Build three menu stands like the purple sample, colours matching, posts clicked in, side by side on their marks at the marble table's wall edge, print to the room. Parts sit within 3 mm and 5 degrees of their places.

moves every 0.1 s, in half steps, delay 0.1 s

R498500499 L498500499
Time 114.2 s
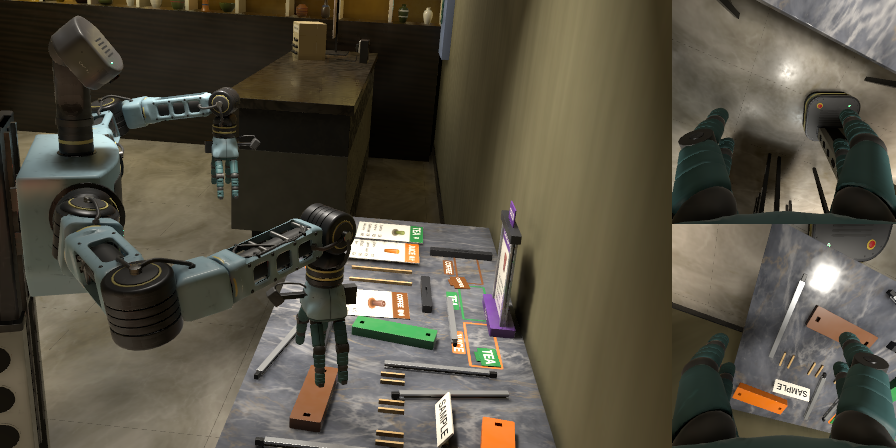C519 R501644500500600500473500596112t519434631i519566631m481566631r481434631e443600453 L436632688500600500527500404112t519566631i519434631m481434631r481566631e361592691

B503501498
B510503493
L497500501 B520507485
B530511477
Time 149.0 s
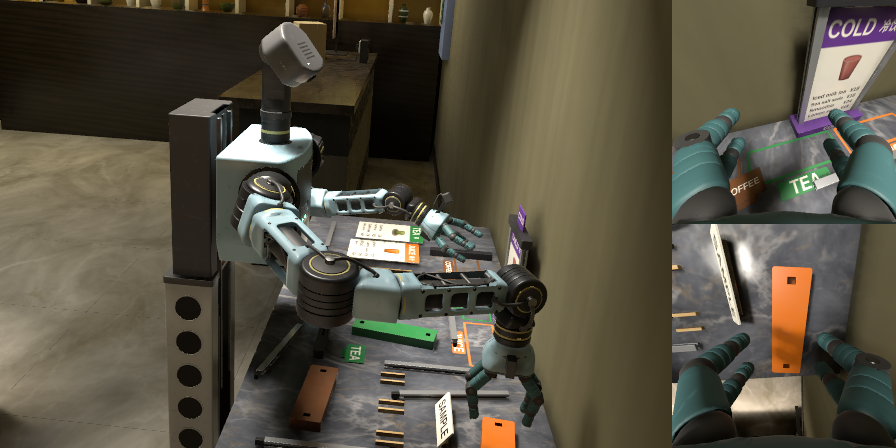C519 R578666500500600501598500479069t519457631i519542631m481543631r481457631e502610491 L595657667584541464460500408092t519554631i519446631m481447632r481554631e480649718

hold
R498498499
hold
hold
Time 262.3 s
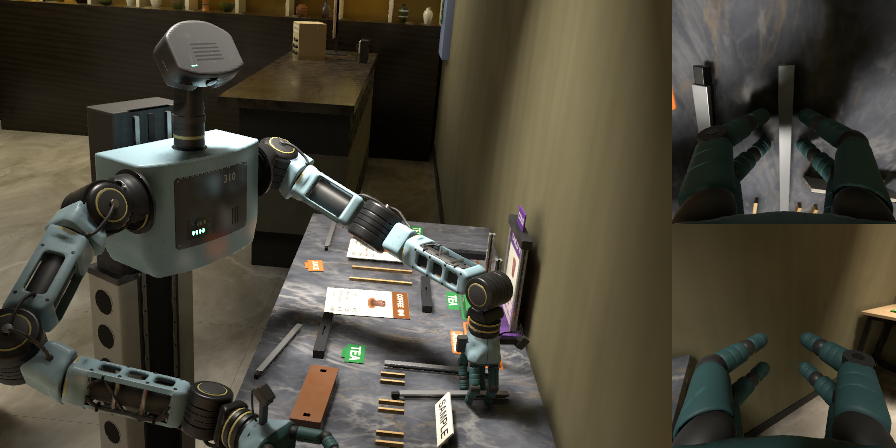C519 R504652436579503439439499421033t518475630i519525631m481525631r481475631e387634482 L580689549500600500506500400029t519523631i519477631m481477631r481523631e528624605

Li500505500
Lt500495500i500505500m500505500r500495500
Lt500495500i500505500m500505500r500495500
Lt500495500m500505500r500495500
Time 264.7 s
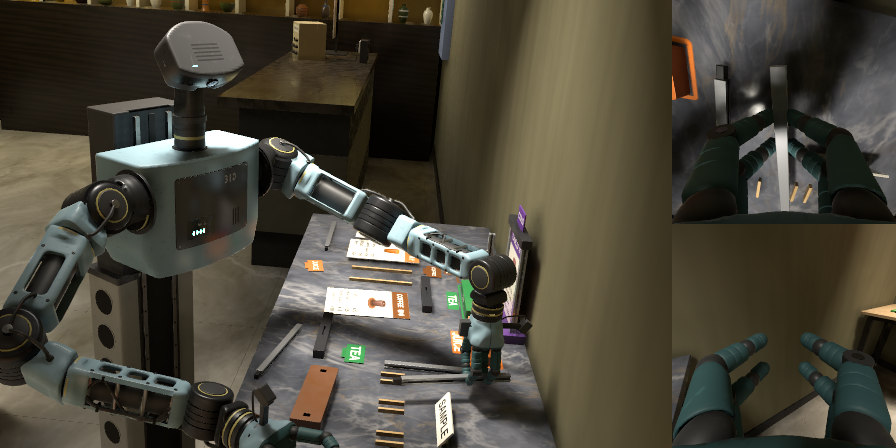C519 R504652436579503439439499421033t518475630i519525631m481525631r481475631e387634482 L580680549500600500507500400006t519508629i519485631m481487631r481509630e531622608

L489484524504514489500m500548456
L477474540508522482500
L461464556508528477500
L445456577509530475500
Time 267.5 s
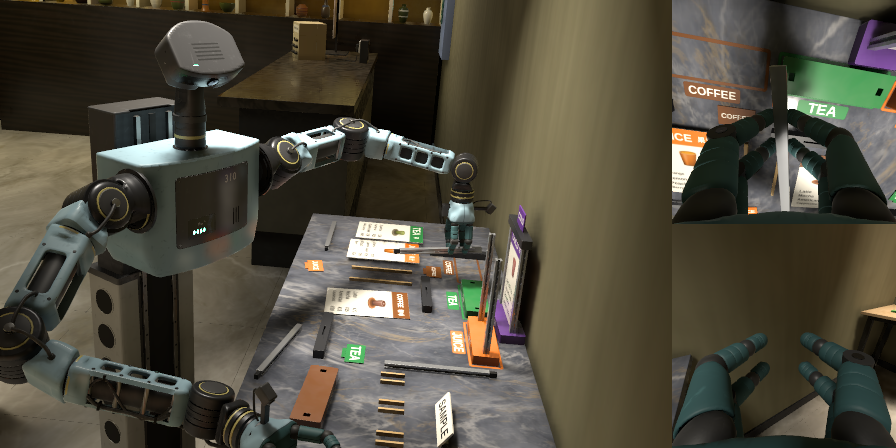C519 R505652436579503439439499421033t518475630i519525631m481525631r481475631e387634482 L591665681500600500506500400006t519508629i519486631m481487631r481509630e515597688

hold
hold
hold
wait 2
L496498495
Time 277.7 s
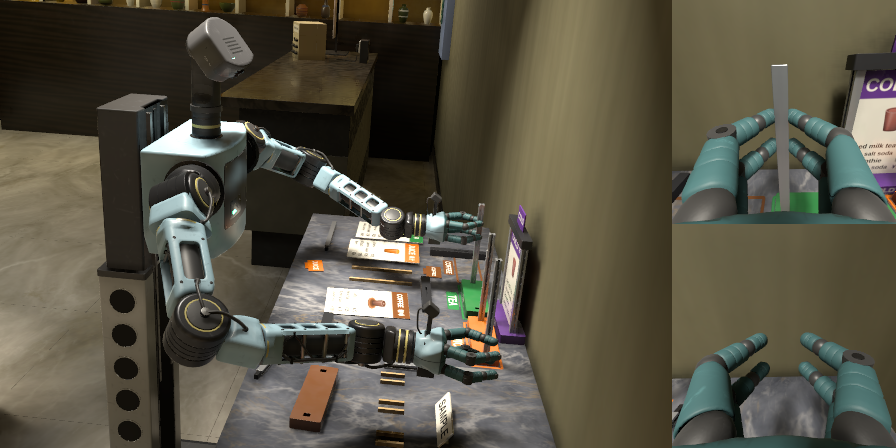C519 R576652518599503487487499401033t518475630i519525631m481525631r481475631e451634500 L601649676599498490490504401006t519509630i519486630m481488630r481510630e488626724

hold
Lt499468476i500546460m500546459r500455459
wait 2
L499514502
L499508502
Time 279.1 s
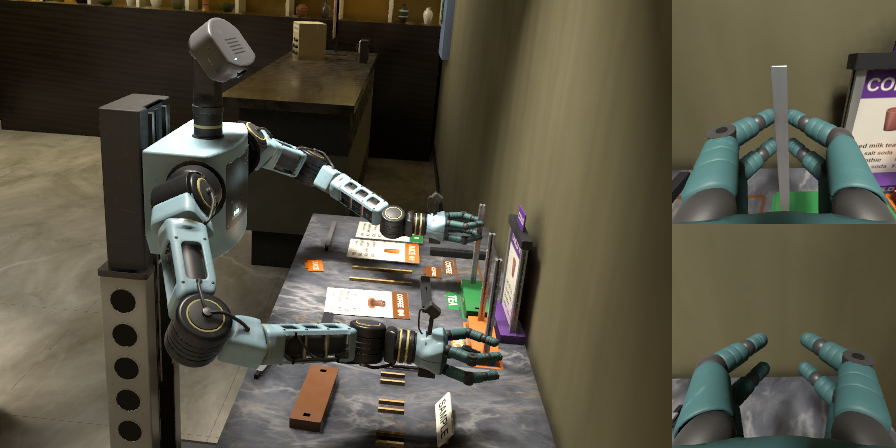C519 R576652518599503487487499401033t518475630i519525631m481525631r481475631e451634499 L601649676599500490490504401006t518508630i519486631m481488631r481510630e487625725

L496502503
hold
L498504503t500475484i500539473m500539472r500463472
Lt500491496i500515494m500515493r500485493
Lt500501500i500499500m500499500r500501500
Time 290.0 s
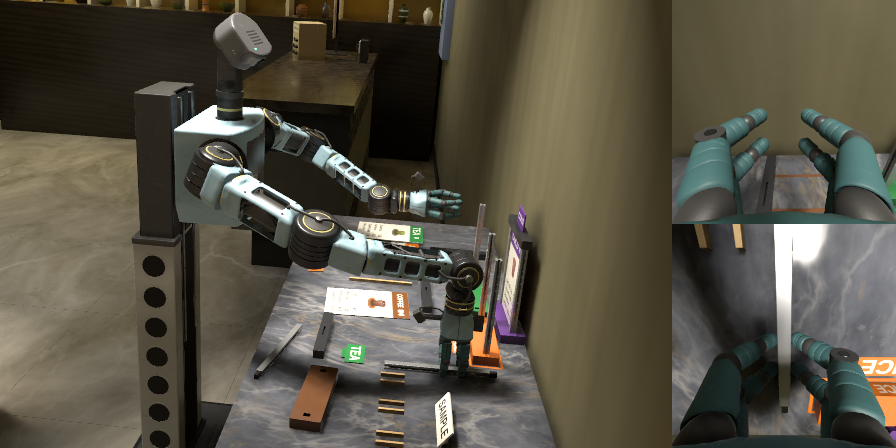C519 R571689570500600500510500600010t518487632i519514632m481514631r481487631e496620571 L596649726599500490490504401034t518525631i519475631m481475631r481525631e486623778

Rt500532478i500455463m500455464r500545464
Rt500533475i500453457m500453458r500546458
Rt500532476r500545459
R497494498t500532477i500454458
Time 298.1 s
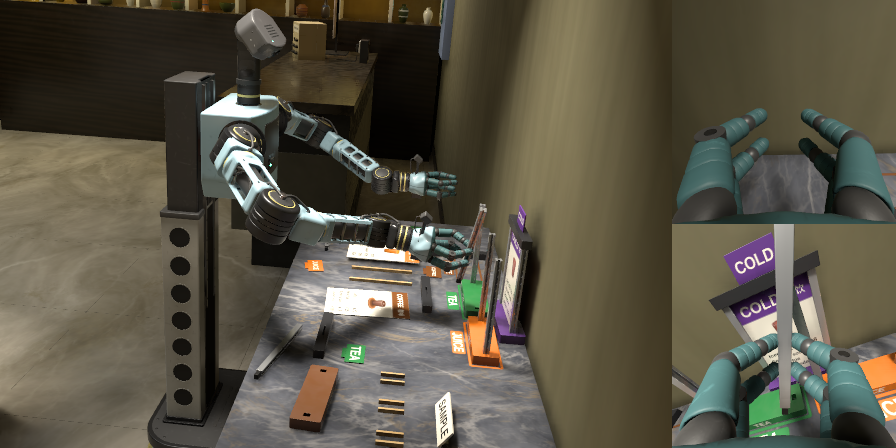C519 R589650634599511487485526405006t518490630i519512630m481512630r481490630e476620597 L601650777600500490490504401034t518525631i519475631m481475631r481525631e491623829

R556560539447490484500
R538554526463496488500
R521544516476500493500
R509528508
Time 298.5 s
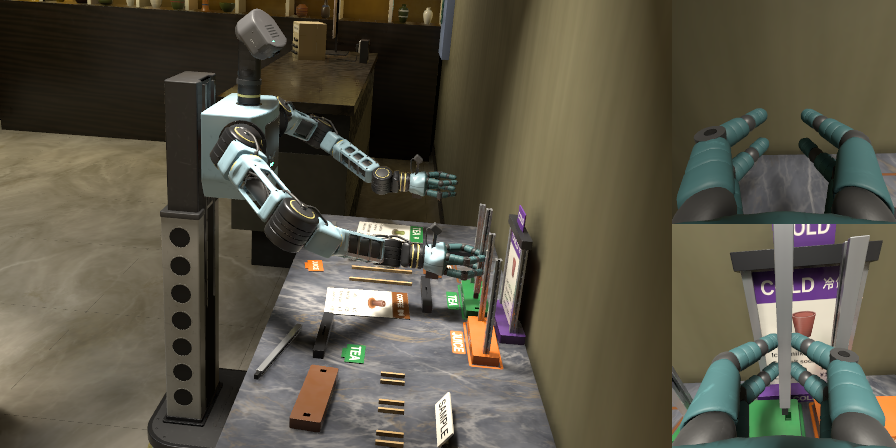C519 R596659639600501490490503401006t518489630i519512630m481512630r481489630e484626604 L602650777600500490490504401034t518525631i519475631m481475631r481525631e491623829

R503516502494502499500
hold
hold
hold
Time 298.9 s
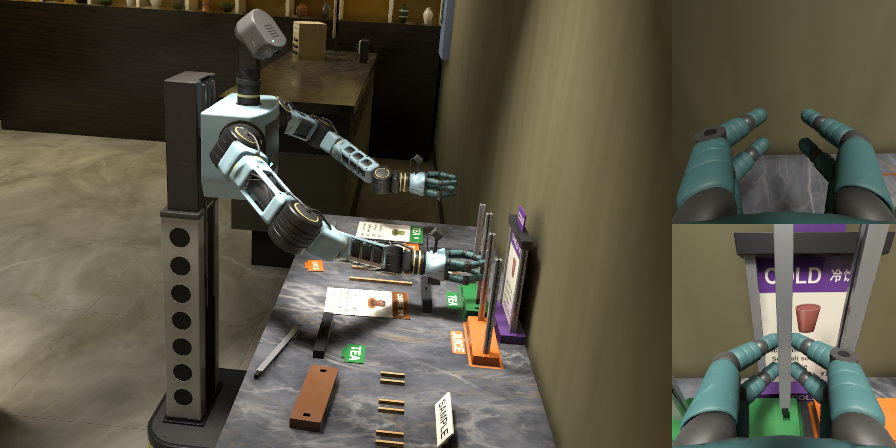C519 R597661639599500489489500401006t518489630i519512630m481512630r481489630e485628606 L601650777600500490490504401034t518525631i519475631m481475631r481525631e491623829

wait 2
R498500499
R498502499499502502500
R497506498
R497508498
R497510498
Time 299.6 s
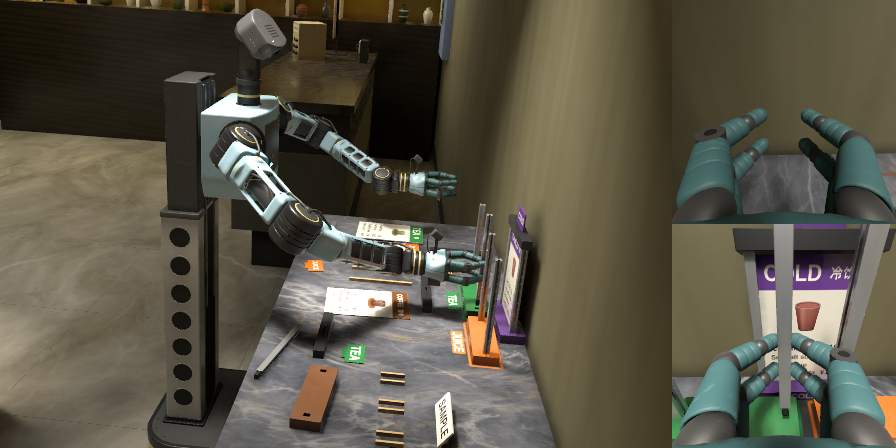C519 R597662639599501489489500401006t518489630i519512630m481512630r481489630e485628606 L601650777600500490490504401034t518525631i519475631m481475631r481525631e491623829

R498512499
R498512499
R498512499
R498512499
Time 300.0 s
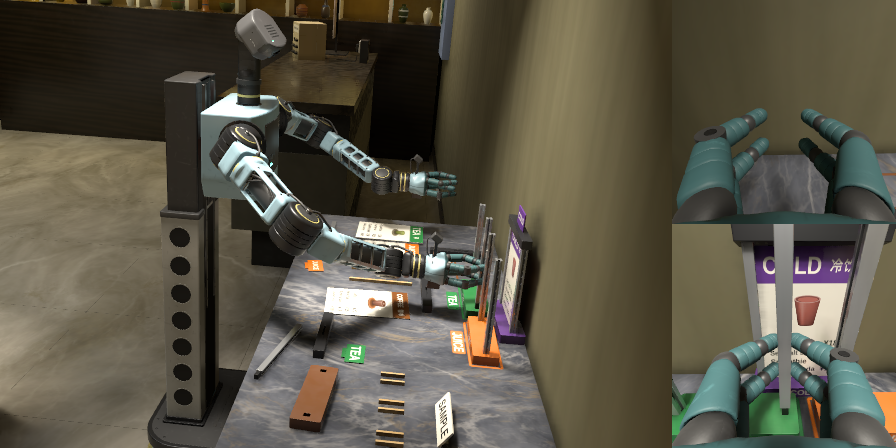C519 R597664639599501488488500401006t518489630i519512630m481512630r481489630e485629607 L601650777600500490490504401034t518525631i519475631m481475631r481525631e491623829

R497512501
R497512501
R497512501
R497510501
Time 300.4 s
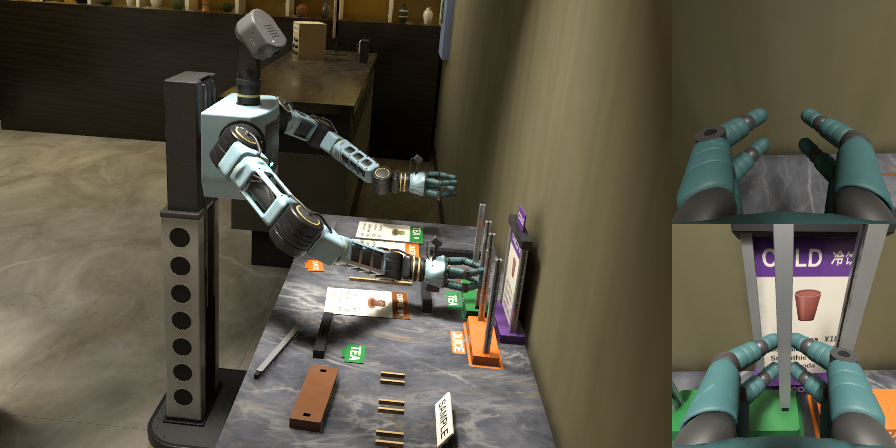C519 R597666639599501488488500401006t518489630i519512630m481512630r481489630e486630608 L601650777600500490490504401034t518525631i519475631m481475631r481525631e491623829

hold
hold
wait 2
R498504499
R498508499
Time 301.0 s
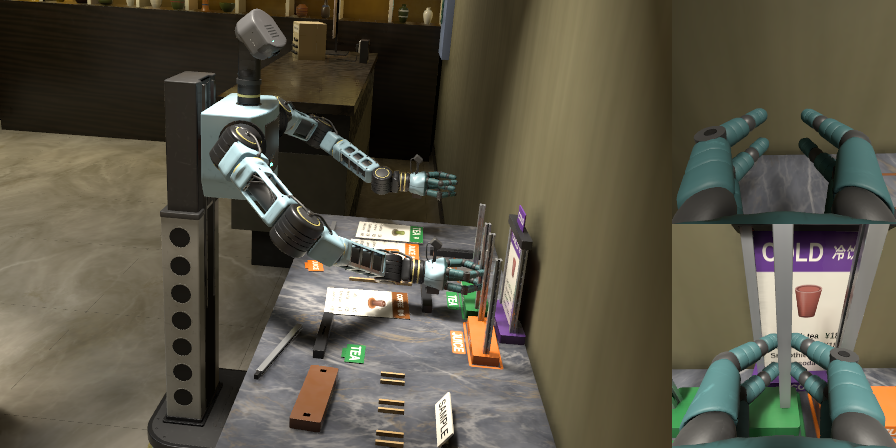C519 R597667639599501488488499401006t518489630i519512630m481512630r481490630e486630608 L601650777600500490490504401034t518525631i519475631m481475631r481525631e491623829

R498512499
R497516498501500503500
R498518499
R498522499
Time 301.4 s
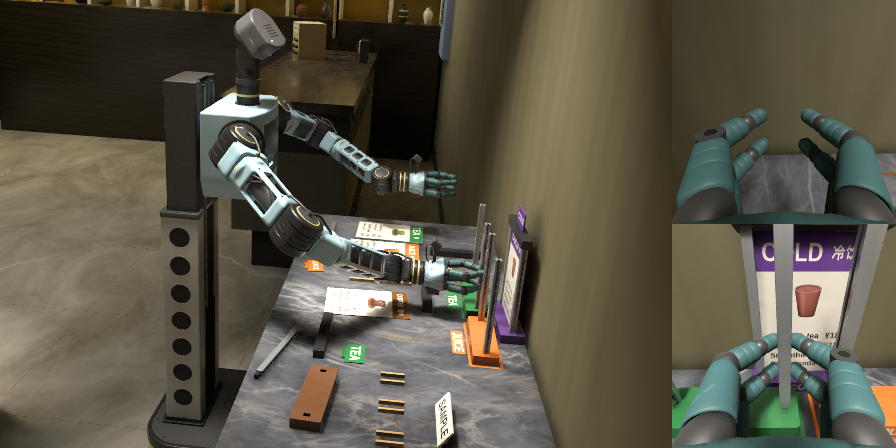C519 R597667639599500488488500401006t518489630i519512630m481512630r481489630e486631609 L601649777600499490490504401034t518525631i519475631m481475631r481525631e491623828

hold
Rt500532477i500455459m500455459r500545459
R498522499
hold
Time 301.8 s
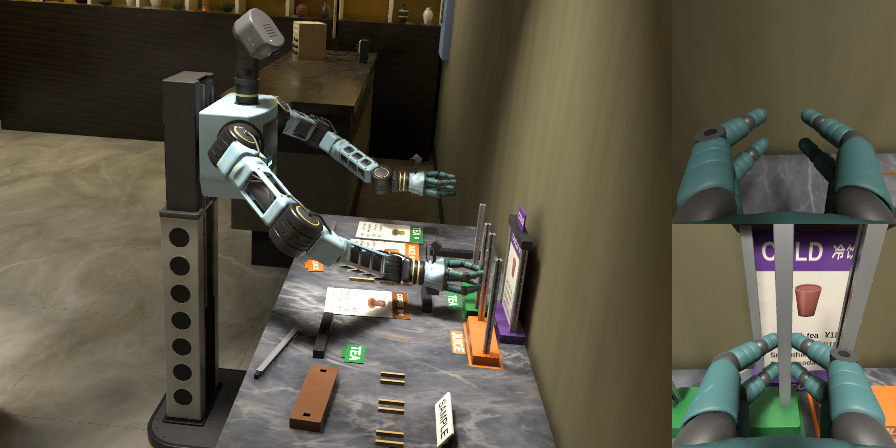C519 R597667639599500488488499401006t519490630i519512630m481512630r481490630e486631609 L601649777600499490490504401034t518525631i519475631m481475631r481525631e492623828

hold
R496514500
R496508500
R496502500
R496498500
R497494501
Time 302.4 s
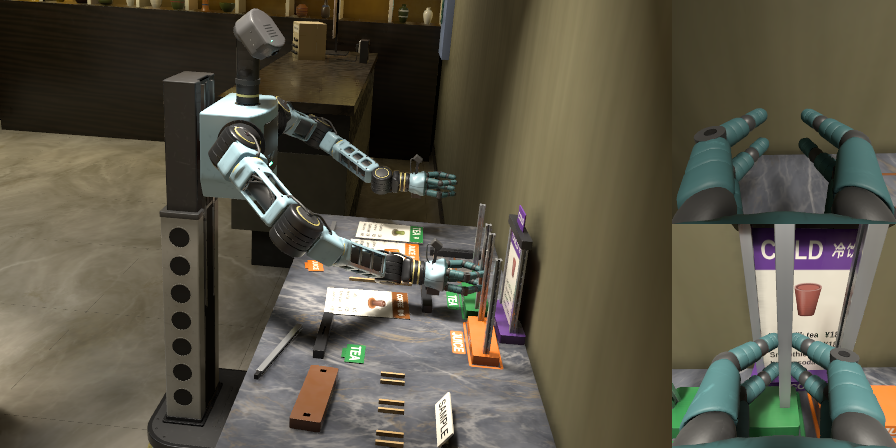C519 R597667639599501488488500401006t519490630i519512630m481512630r481490630e486630608 L601650777600500490490504401034t518525631i519475631m481475631r481525631e492623828

R496494503
R496494503
hold
hold
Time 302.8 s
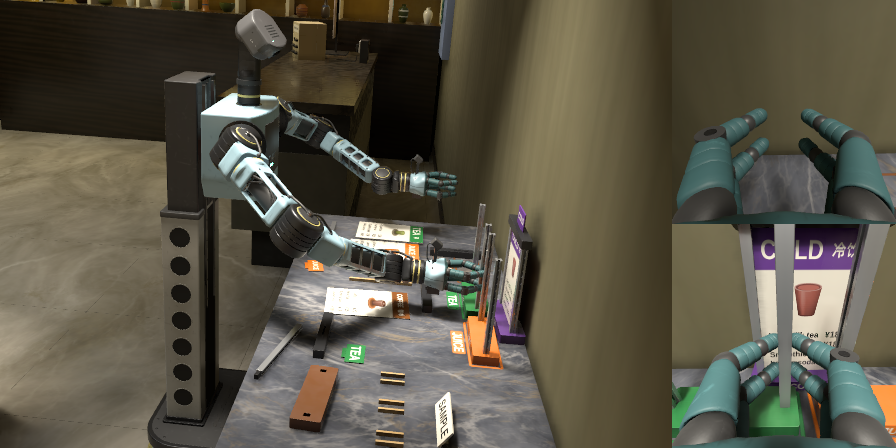C519 R597667639599502488488500401006t518490630i519512630m481512630r481490630e486630608 L602650777600500490490504401034t518525631i519475631m481475631r481525631e491623829

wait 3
R498500499
R498502499
hold
R497502501t500525484i500462472m500462472r500537472
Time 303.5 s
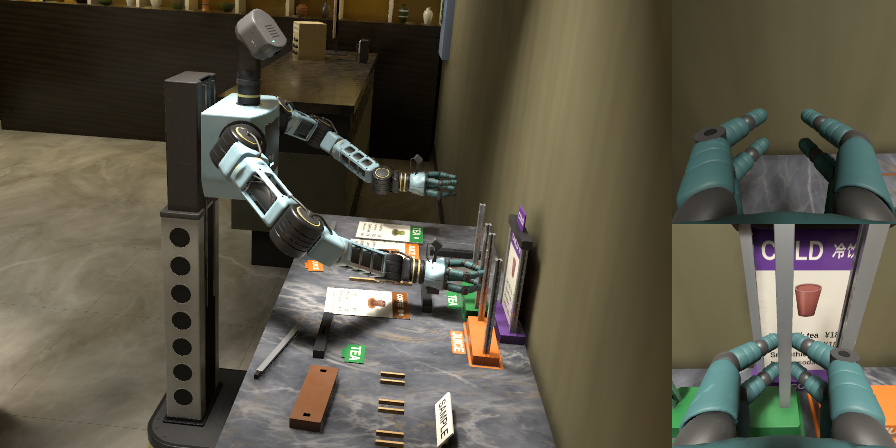C519 R597667639599502488488500401006t518490630i519512630m481512630r481490630e486630608 L601649777600500490490504401034t518525631i519475631m481475631r481525631e491623829

Rt500509496i500485493m500485493r500515493
Rt500499500i500501500m500501500r500499500
Rt500497500i500503500m500503500r500497500
Rt500495500i500504500m500504500r500495500
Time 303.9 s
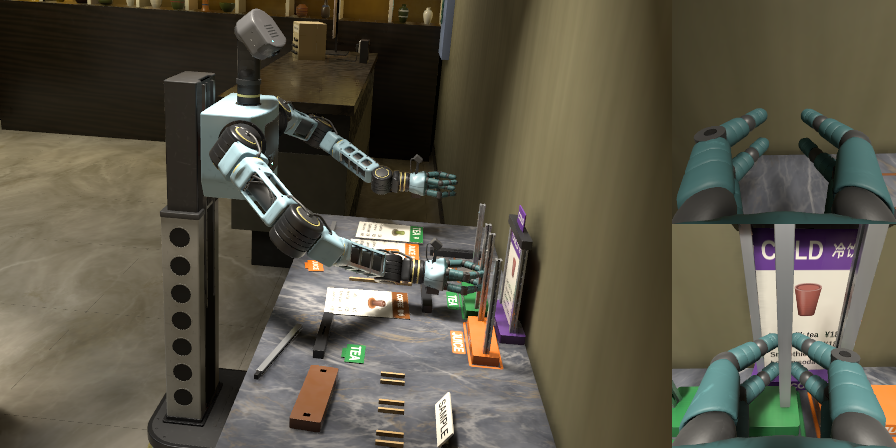C519 R597667639599502488488500401010t518488630i519514631m481514631r481488631e486630608 L601649777600500490490504401034t518525631i519475631m481475631r481525631e491623829

Rt500487501i500511500m500511500r500487500
Ri500511500m500511500
Rt500492501i500507500m500507500r500491500
hold
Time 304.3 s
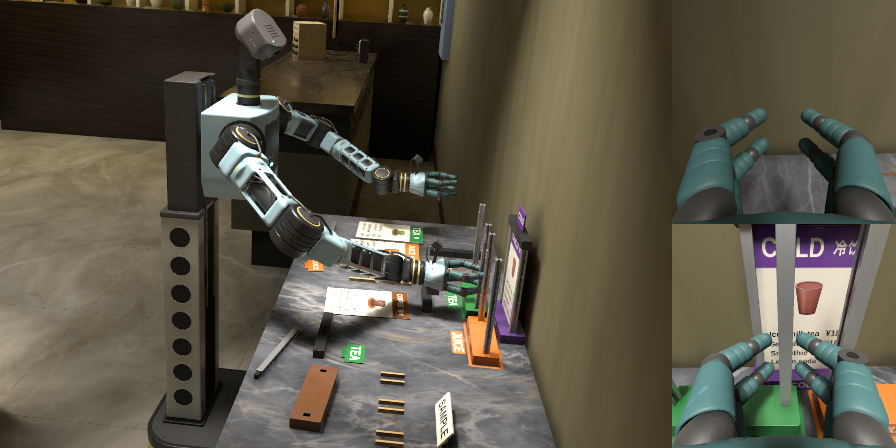C519 R597668639599502488488500401031t518476631i519524631m481524631r481477631e486630608 L602650777600500490490504401034t518525631i519475631m481475631r481525631e491623829

Rr500499500
R497498498
R489498499
R479498500
R469498503
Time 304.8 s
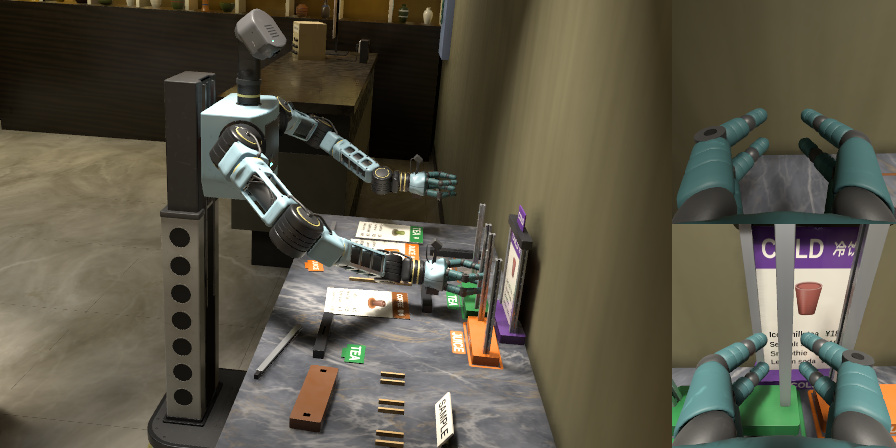C519 R597668639599502488488500401034t518475631i519525631m481525631r481475631e485630607 L601650777600500490490504401034t518525631i519475631m481475631r481525631e491623829

R459498504
R454498504
R454498504
R463498504
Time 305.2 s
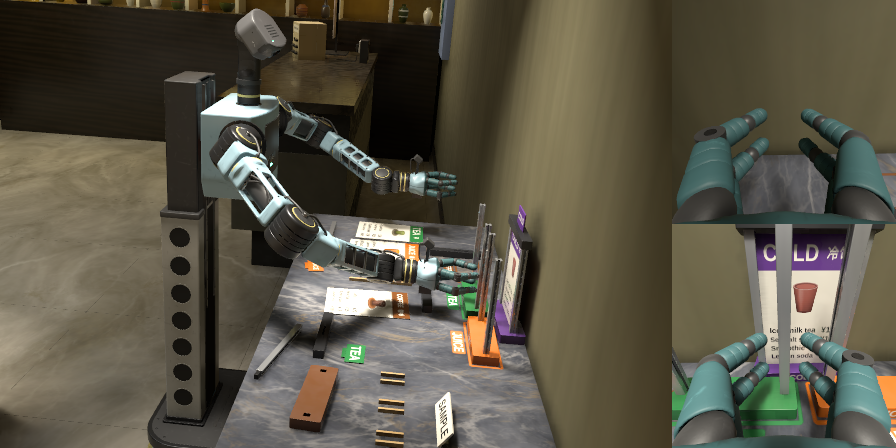C519 R591667639599502488488500401034t518475631i519525631m481525631r481475631e482630605 L601649777600500490490504401034t518525631i519475631m481475631r481525631e491623829

R476498502
R486498501
hold
hold
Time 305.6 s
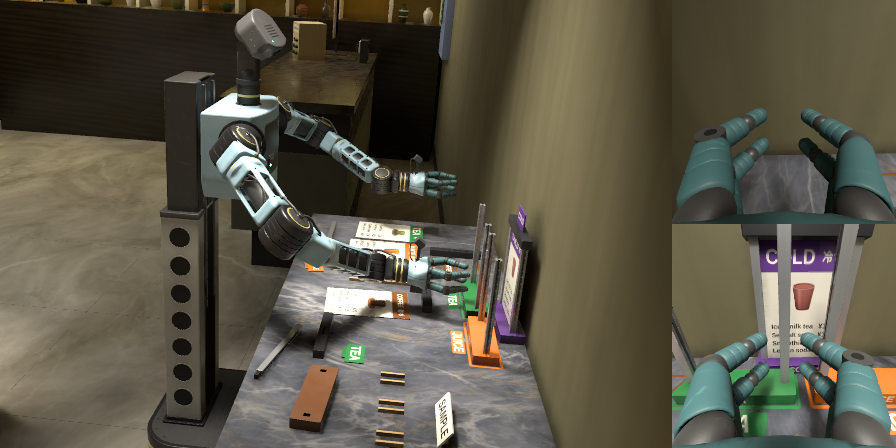C519 R587667640599502488488500401034t518475631i519525631m481525631r481475631e480630603 L601650777600500490490504401034t518525631i519475631m481475631r481525631e491623829

hold
hold
L495496502505512507500t500512500i500489500m500488500r500512500
L493494505509524517500t500523500i500477500m500476500r500524500
L488488509516540525500t500531500i500469500m500468500r500532500
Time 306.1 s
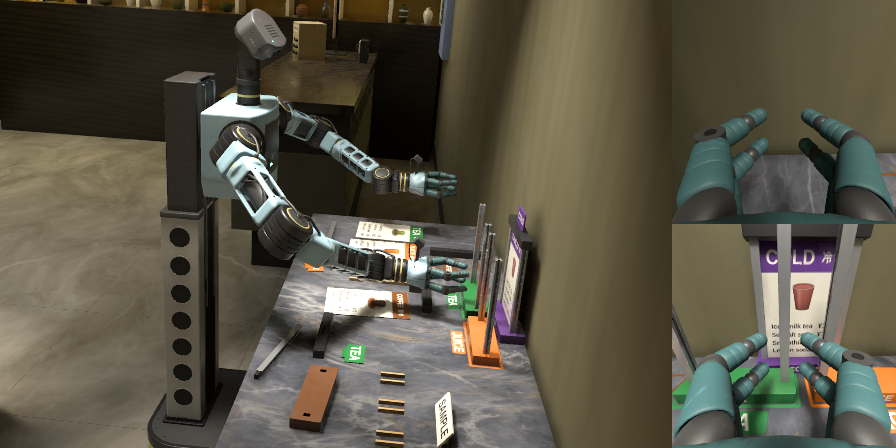C519 R587667640599502488488500401034t518475631i519525631m481525631r481475631e480630603 L601649777599501488488505401044t518531632i519471631m481470631r481530631e490621830

L481482513520552530500
L478476515525560530500t500512499i500485499m500486499
L475472516527564529500
L472472517529566526500
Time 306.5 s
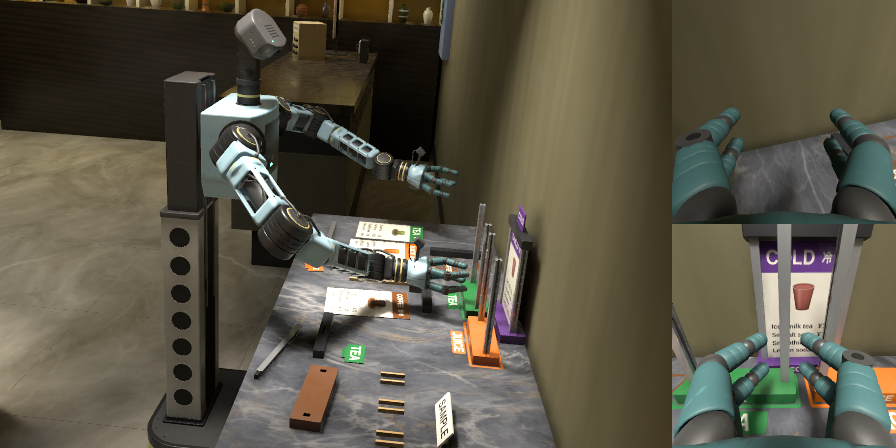C519 R587667640599502488488500401034t518475631i519525631m481525631r481475631e480630603 L599647778591518463461511409098t518557631i519444631m481443631r481557631e485612835

L470472517533566523500
L463476516536566518500
L460482514540566515500
L456492509547564510500
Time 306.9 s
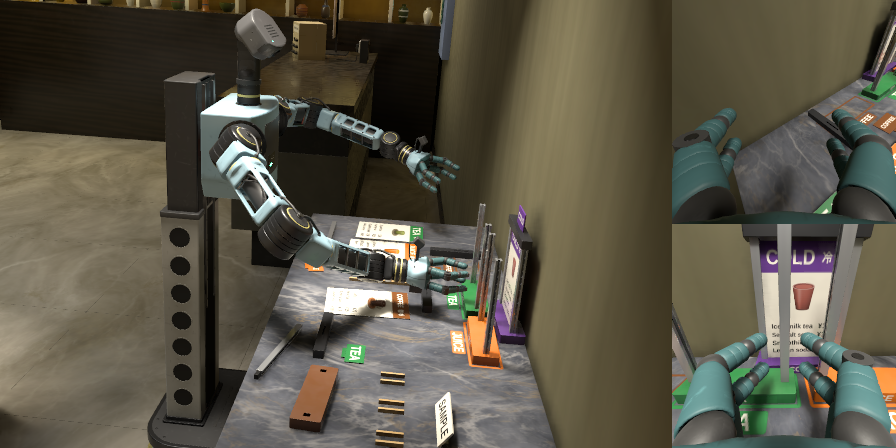C519 R587667640599502488488500401034t518475631i519525631m481525631r481475631e480630603 L594644780571537440431520431100t518558631i519442631m481442631r481558631e484608836

L454500504551562508500
L451514498557556505500
L450524490562552505500
L451536486566544505500
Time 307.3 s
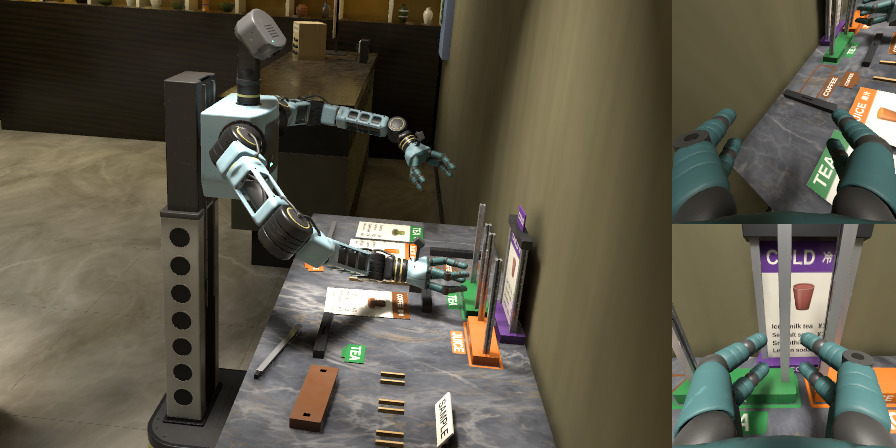C519 R587667640599502488488500401034t518475631i519525631m481525631r481475631e480630603 L587645781548556433412531463100t518558631i519442631m481442631r481558631e486607835

L452546480570538507500
L452552475571532512500
L456556473573526518500e551496474
L460556473572522527500
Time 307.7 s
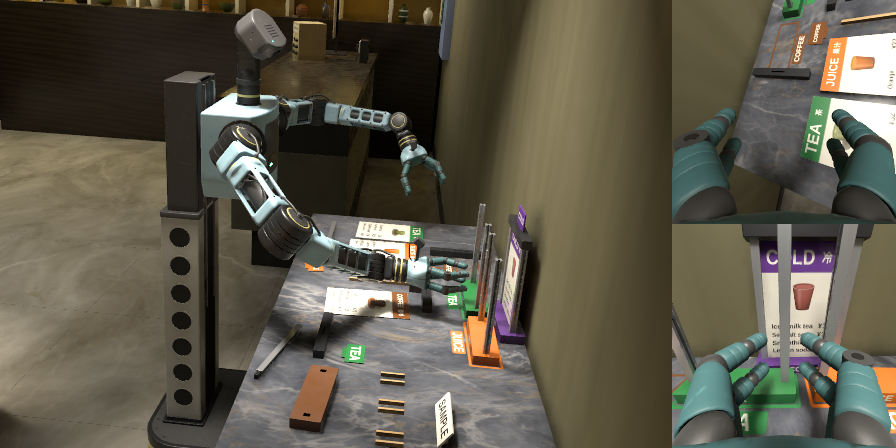C519 R587667640599502488488500401034t518475631i519525631m481525631r481475631e480630603 L579653778532580450406535495100t518558631i519442631m481442631r481558631e490606833

L466552474570516535500
L472548477565510543500
L477542480559506549500
L483532486549502548500
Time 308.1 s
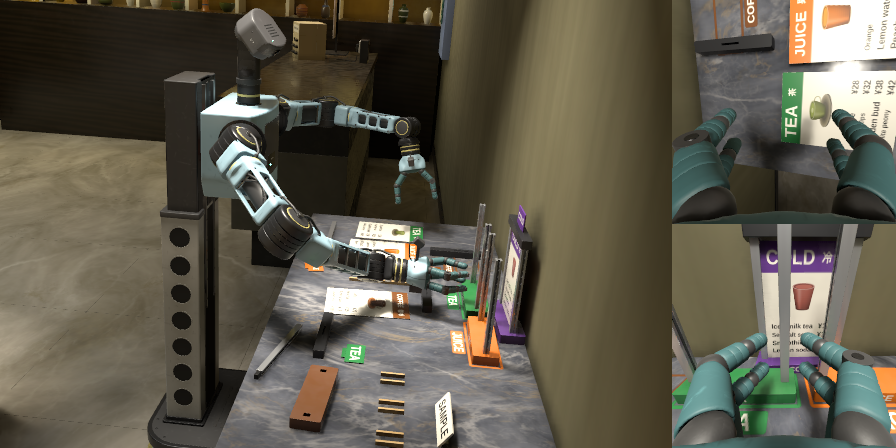C519 R587667640599502488488500401034t518475631i519525631m481525631r481475631e480630603 L573662775512597480402515513100t518558631i519442631m481442631r481558631e503607825

L488520489535500545500
L491512492523498533500
L494506494514498524500
L495502497508498514500
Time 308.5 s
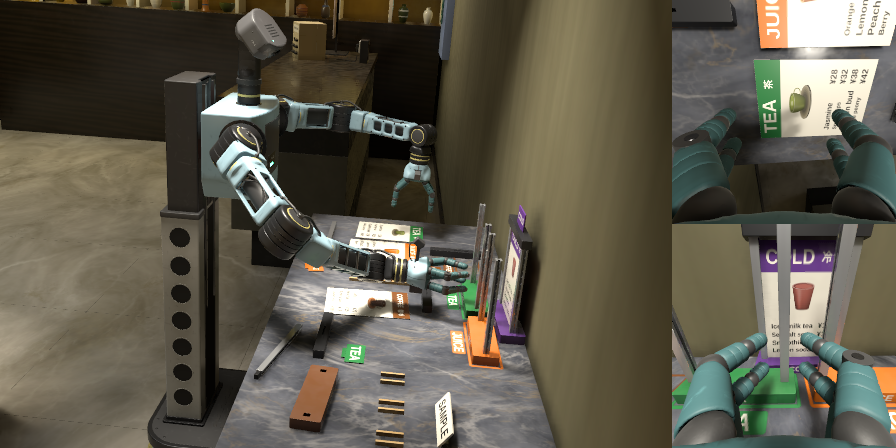C519 R587667640599502488488500401034t518475631i519525631m481525631r481475631e480630603 L571666774490599499401490514100t518558631i519442631m481442631r481558631e513608815

L497502498
L497500498503500504500
L498500499
hold
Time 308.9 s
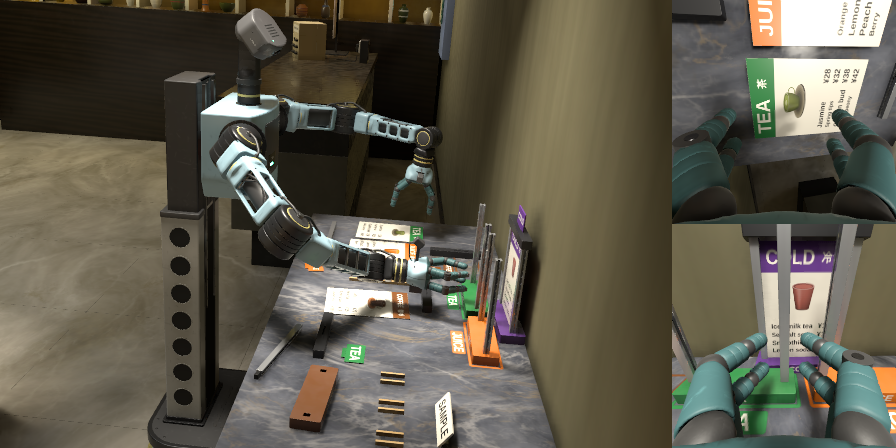C519 R587667640599502488488500401034t518475631i519525631m481525631r481475631e480630603 L571666773485599502402485513100t518558631i519442631m481442631r481558631e514608813

hold
hold
L498526499
L497554496
L497578496
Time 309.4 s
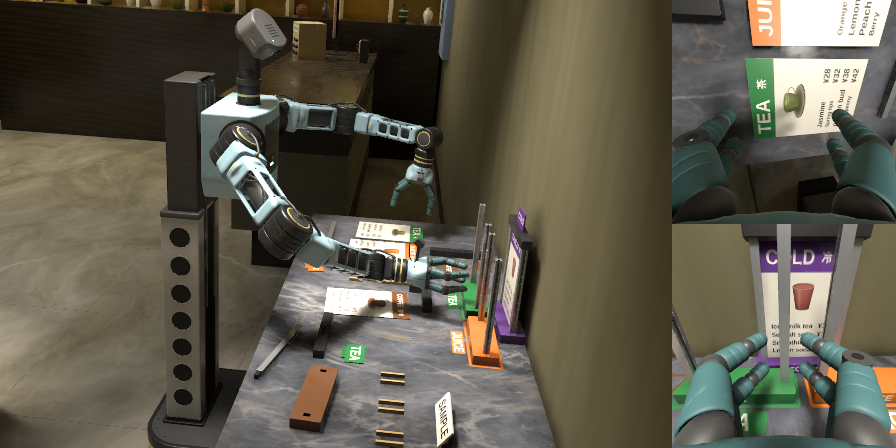C519 R587667640599502488488500401034t518475631i519525631m481525631r481475631e480630603 L571668773485599502402485513100t518558631i519442631m481442631r481558631e514609812

L497584496
L497572496
L498558499e504518489
L498544499e503514490
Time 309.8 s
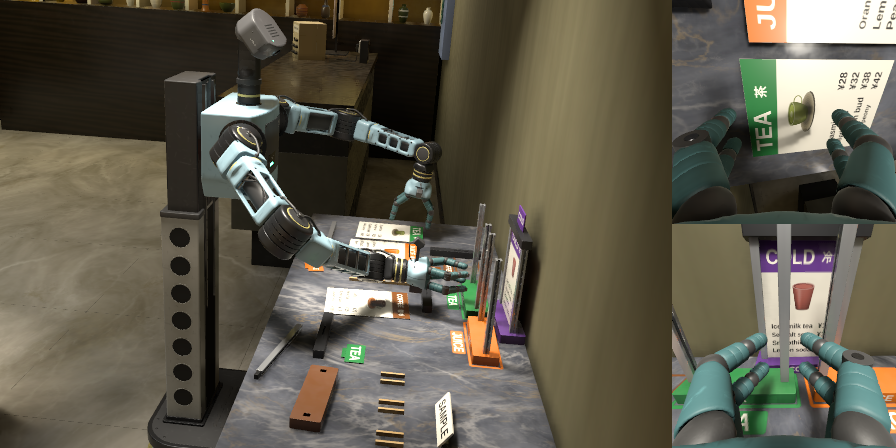C519 R587667640599502488488500401034t518475631i519525631m481525631r481475631e480630603 L571680773484599502402484513100t518558631i519442631m481442631r481558631e514614811

L496538500500498500500e506510490
L491526500
L485514503
L475504504
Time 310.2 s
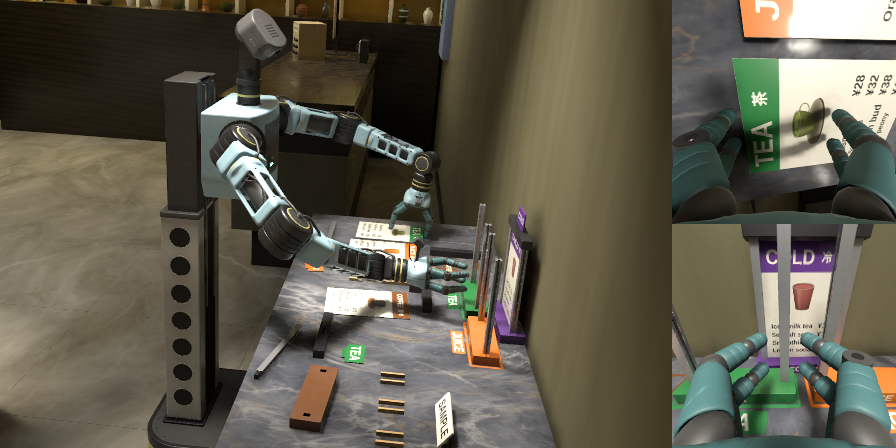C519 R587667640599502488488500401034t518475631i519525631m481525631r481475631e480630603 L570686773484599502402484513100t518558631i519442631m481442631r481558631e514615810

L468498505
L476486502
L488472500
L497458501
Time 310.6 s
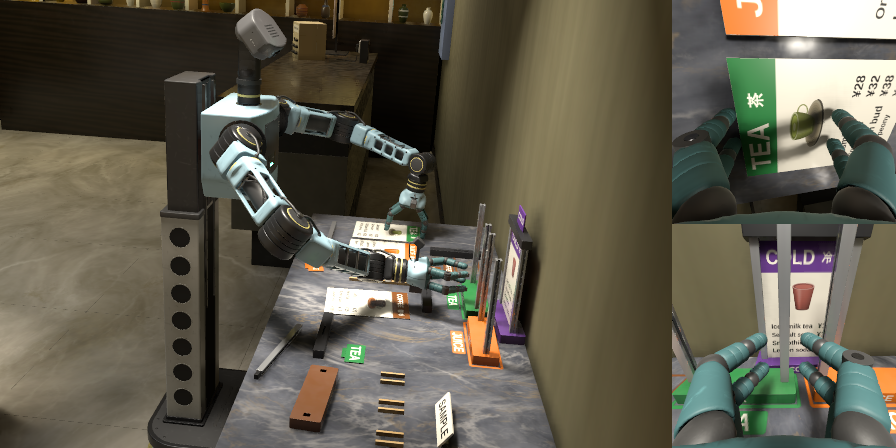C519 R587667640599502488488500401034t518475631i519525631m481525631r481475631e480630603 L567685773485599502402485512100t518558631i519442631m481442631r481558631e512614813

L497452501
L495450502
L493452501
L495464502
